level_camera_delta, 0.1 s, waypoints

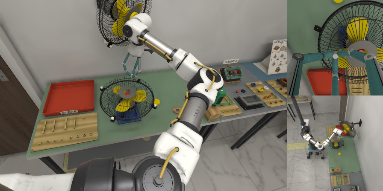R -37 540 686, -14 99 5, -42 -1 -91, 8, tips 0 -10 198, 10 5 199, -8 5 199. Base. Camera 1601, 4 72 69, 100 -6 0

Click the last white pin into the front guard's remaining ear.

R530528554503495501497t500513495i481489491m518489491 B500500500
